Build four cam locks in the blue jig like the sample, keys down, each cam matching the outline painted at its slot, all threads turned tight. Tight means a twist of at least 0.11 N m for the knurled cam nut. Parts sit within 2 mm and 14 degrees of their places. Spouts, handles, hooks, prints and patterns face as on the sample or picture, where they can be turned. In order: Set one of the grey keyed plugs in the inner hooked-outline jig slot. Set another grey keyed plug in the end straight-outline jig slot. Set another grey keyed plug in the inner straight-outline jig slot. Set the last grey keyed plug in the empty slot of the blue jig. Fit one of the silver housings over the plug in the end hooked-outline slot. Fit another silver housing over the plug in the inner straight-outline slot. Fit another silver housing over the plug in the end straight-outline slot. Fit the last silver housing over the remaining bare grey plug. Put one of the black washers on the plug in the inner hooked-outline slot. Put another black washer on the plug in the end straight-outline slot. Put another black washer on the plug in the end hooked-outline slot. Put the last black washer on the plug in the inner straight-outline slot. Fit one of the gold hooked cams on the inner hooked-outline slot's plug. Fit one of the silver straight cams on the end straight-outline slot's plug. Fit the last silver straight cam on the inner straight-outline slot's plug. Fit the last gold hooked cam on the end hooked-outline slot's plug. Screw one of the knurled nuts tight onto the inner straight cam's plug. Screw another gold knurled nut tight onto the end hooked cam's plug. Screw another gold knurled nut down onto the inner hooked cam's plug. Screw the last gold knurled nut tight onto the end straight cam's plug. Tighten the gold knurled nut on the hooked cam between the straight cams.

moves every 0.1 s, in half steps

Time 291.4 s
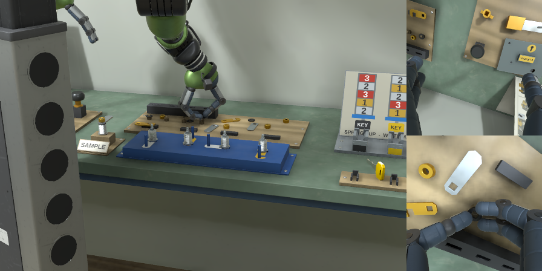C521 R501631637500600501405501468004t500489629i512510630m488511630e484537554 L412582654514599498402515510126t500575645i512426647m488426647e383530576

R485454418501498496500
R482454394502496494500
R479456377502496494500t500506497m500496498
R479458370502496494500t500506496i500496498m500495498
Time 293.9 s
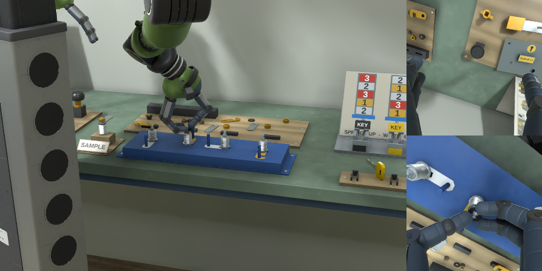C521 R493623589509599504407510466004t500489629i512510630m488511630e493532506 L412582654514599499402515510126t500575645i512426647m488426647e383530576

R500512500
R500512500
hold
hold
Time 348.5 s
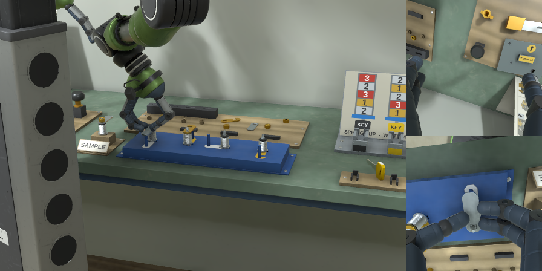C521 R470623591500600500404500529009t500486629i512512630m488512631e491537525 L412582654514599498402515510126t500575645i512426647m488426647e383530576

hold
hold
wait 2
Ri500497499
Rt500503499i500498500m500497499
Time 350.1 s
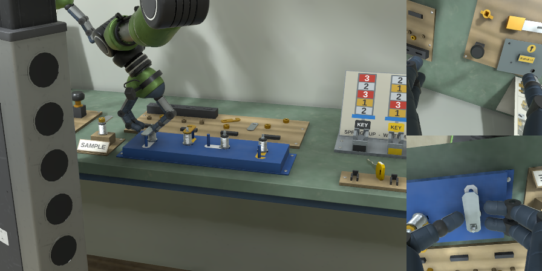C521 R470623591500600500404500529023t500479630i512520631m488520631e491537525 L412582654514599498402515510126t500575645i512426647m488426647e383530576

R506480502500502500500t500496500i500504500m500504500
R516462508
R544454524500508500500
R572460543500512500500
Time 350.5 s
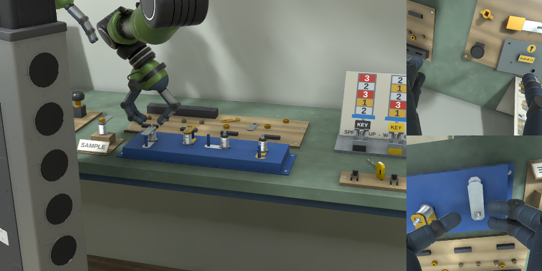C521 R473618593500600500405500531030t500475630i512523631m488523631e491537524 L412582654515599498402515510126t500575645i512426647m488426647e383530576

R601478561500516500500
R619496570501518498500
R629508577501520498500
R634514577499522497500
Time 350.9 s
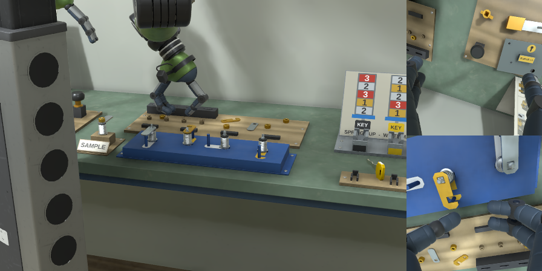C521 R491617604499600500408499540031t500475630i512523631m488524631e486537527 L412582654515599499402515510126t500575645i512426647m488426647e383530576

R637516580499522497500
R637516580499522497500
R637516580501520498500
R636516581501520498500
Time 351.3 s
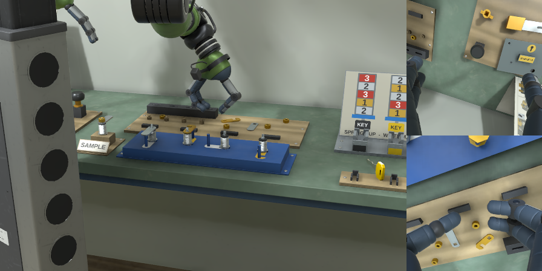C521 R509620615499600500413500549031t500475630i512523631m488524631e484538542 L412582654515599498402515510126t500575645i512426647m488426647e382530576

R634518580501520498500
R631520578501520498500
R608530562501518498500
R578538545
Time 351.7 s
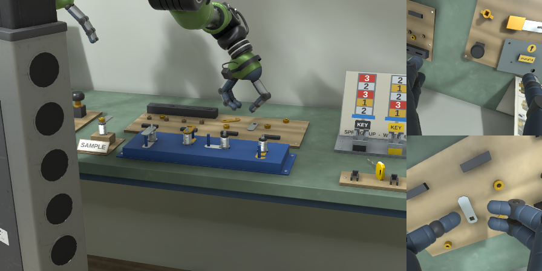C521 R530624628499600500419499559031t500475630i512523631m488524631e491535560 L412582654514599498402515510126t500575645i512426647m488426647e383530576

R544534524499508497500
hold
R506508502501502498500
hold
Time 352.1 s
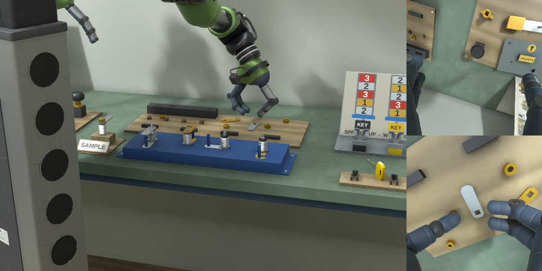C521 R534628630500600500421500561031t500475630i512523631m488524631e494533568 L412582654514599498402515510126t500575645i512426647m488426647e382530576

hold
hold
R499504497
R499512497
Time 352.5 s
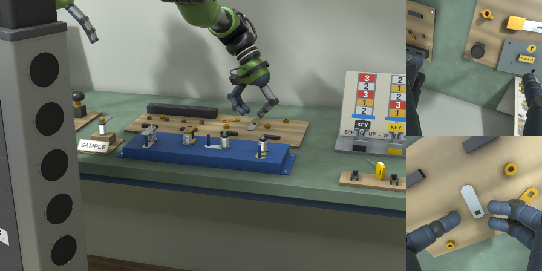C521 R534628630500600500421500561031t500475630i512523631m488524631e494533568 L412582654514599498402515510126t500575645i512426647m488426647e383530576

R501526496
R499538497
R499538497
R499530497
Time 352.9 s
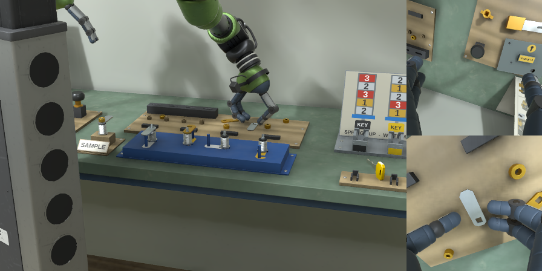C521 R534633630500600500421500561031t500475630i512523631m488524631e495532571 L412582654514599498402515510126t500575645i512426647m488426647e382530576

R498520499
R499514497
hold
R499504497
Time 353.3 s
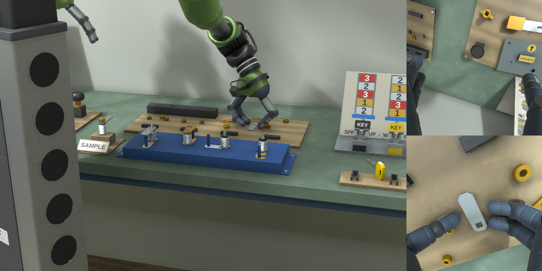C521 R534635630500600500421500561031t500475629i512523631m488524631e496531573 L412582654514599498402515510126t500575645i512426647m488426647e382530576

R499502497
Rt500504500i500496500m500495500
Ri500495500
Rt500505501i500495500m500495500
Rt500504501i500495500m500495500
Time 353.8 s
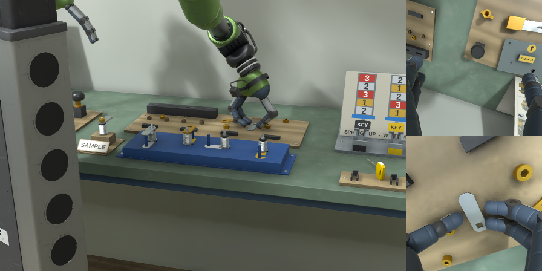C521 R535636630500600500421500561023t500479629i512519631m488519631e496530574 L412582654514599498402515510126t500575645i512426647m488426647e383530576

Rt500504501i500495500m500495500
Rt500505500i500495500m500495500
Rt500505500i500495500m500494500
Rt500502500i500495500m500494500
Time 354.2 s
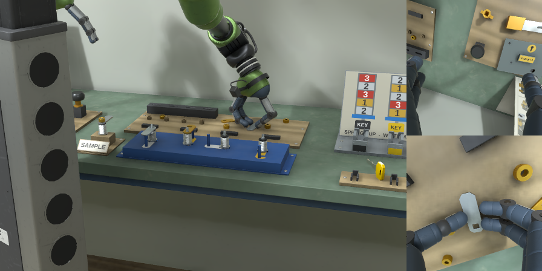C521 R535636630500600500421500561014t500483629i512515631m488515631e496530574 L412582654514599498402515510126t500575645i512426647m488426647e383530576

Rt500499500i500495500m500499499
Ri500495500
Ri500498500
Rt500503500i500498499m500497499
Rt500505498i500497497m500495498
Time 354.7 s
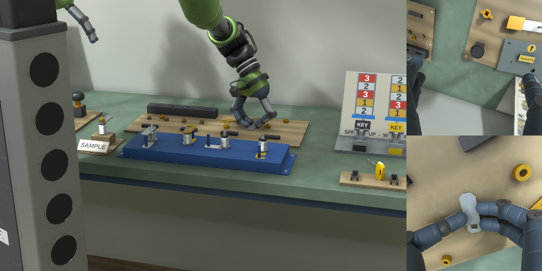C521 R534636630500600500421500561011t500484629i512510631m488513630e496530574 L412582654514599498402515510126t500575645i512426647m488426647e382530576

Rt500507497i500495497m500493498
hold
Rm500495498
hold
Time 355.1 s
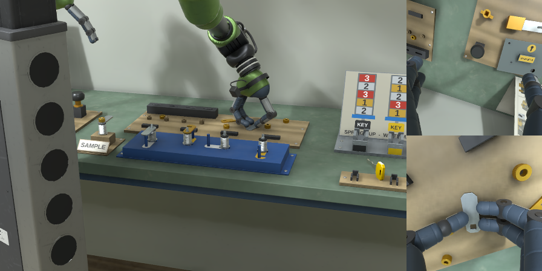C521 R535636630500600500421500561009t500485629i512511631m488511631e496530574 L412582654514599498402515510126t500575645i512426647m488426647e383530576

hold
R497488493501502503500
R494476487502508504500
R483462467504524505500
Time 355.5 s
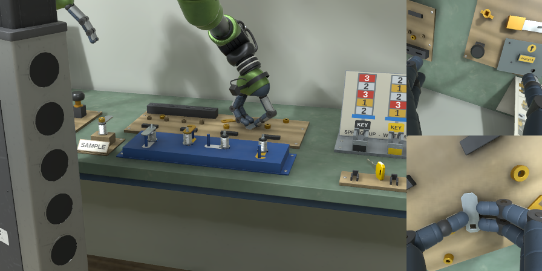C521 R534634629499600501422499562009t500485629i512511631m488511631e496531572 L412582654514599498402515510126t500575645i512426647m488426647e383530576

R470456444504542505500
R455454419507562504500
R446452401508576506500
R441452391508586506500
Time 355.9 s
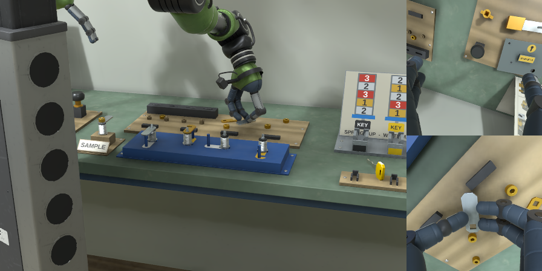C521 R528627617498600505446494584009t500485629i512511631m488511631e491536558 L412582654514599498402515510126t500575645i512426647m488426647e382530576

R439452387510590507500
R438452384510592507500
R436454383509592504500
R436454383511590502500
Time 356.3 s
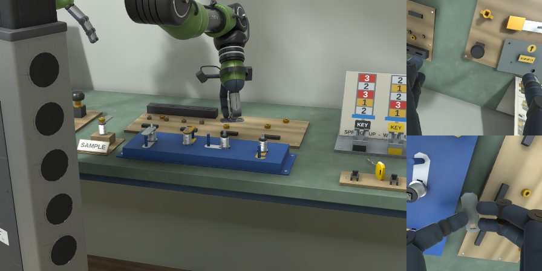C521 R519620600500599512492488599009t500485629i512511631m488511631e483538538 L412582654514599498402515510126t500575645i512426647m488426647e383530576

R439460387509586501500
R450480409501570503500
R464504435493550503500
R480514465491530503500
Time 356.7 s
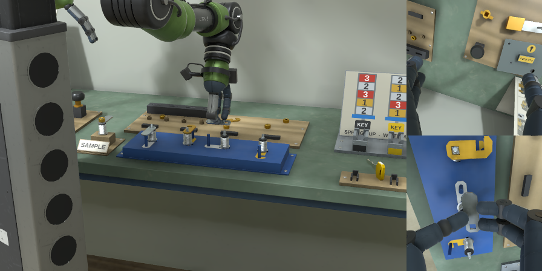C521 R511617586504599513527487595009t500485629i512511631m488511631e475536523 L412582654515599499402515510126t500575645i512426647m488426647e383530576

hold
hold
R499502497
hold
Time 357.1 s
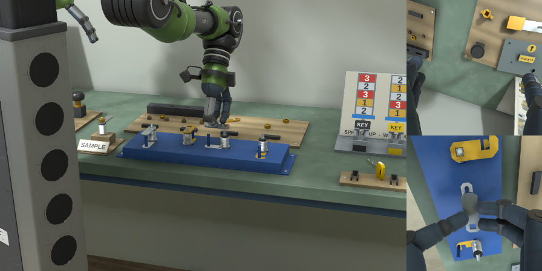C521 R511618585503599510532489594009t500485629i512511631m488511631e475536523 L412582654514599498402515510126t500575645i512426647m488426647e383530576

hold
hold
R500504500497496501500
R500508500
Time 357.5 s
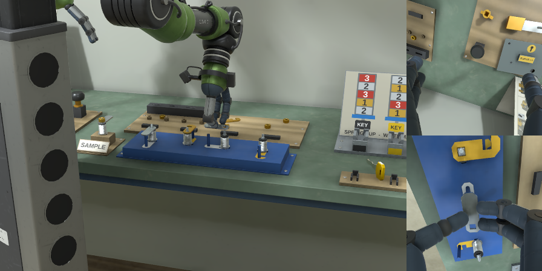C521 R511618585503600509531490595009t500485629i512511631m488511631e475536523 L412582654514599499402515510126t500575645i512426647m488426647e383530576

R500512500494496501500
R500514500
R500514500494498501500
R500514500494500501500
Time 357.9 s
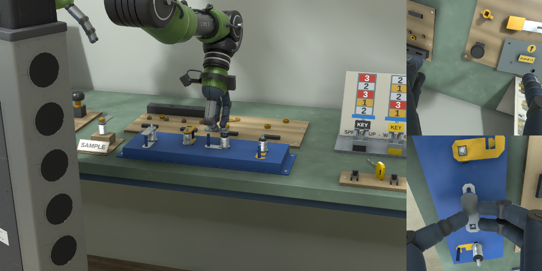C521 R511620585502600507530492595009t500485629i512511631m488511631e476537525 L412582654514599498402515510126t500575645i512426647m488426647e383530576

R500514500494500501500
R498512499496500502500
R498510499496500502500
R500508500
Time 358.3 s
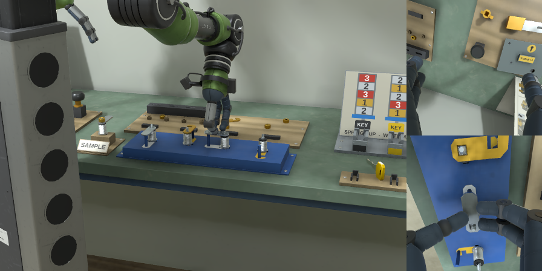C521 R510623585501600504530495595009t500485629i512511631m488511631e478537527 L412582654514599498402515510126t500575645i512426647m488426647e383530576

R500506500
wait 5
Rt500505497i500496498m500496498
Rt500502499i500499499m500499499
Rt500499500i500501500m500501500
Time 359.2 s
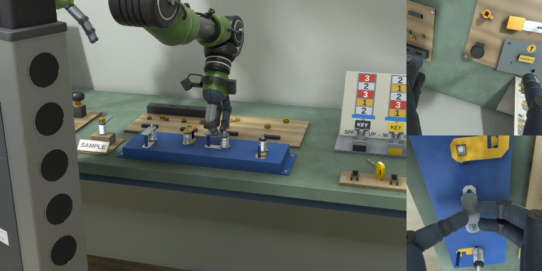C521 R511623585501600504530496595009t500485629i512511631m488511630e478537528 L412582654514599498402515510126t500575645i512426647m488426647e383530576

Rt500498500i500502500m500502500
Rt500496500i500504500m500504500
Rt500495500i500505500m500505500
Rt500494500i500508500m500507500
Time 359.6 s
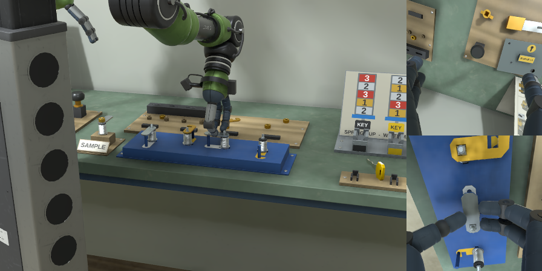C521 R511623585501600504530496595016t500481629i512514631m488514630e478537528 L412582654514599498402515510126t500575645i512426647m488426647e383530576

Rt500498501i500506500
hold
hold
hold
hold
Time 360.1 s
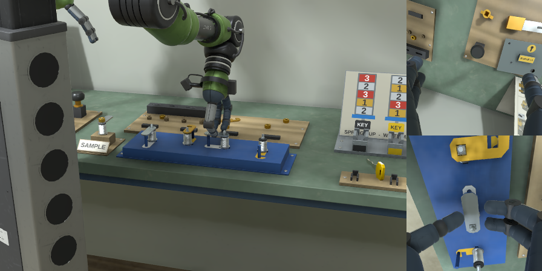C521 R511623585501600504530496595023t500479630i512520631m488520630e478537528 L412582654514599498402515510126t500575645i512426647m488426647e383530576

R501484503507506497500t500497500i500503500m500503500
R501470510513514494500
R504468527516534494500m500503500
R506476545513554494500
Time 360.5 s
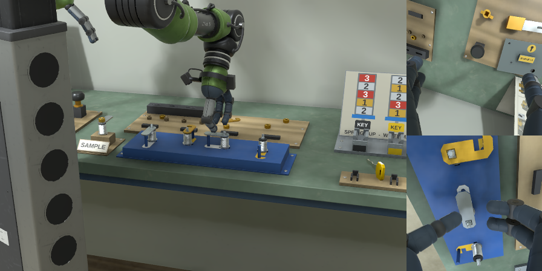C521 R511620587504599510539490592029t500476630i512523631m488522631e477537526 L412582654514599498402515510126t500575645i512426647m488426647e383530576

R509486562508574496500
R512494573503584499500
R514500577499590502500
R515504578497592505500
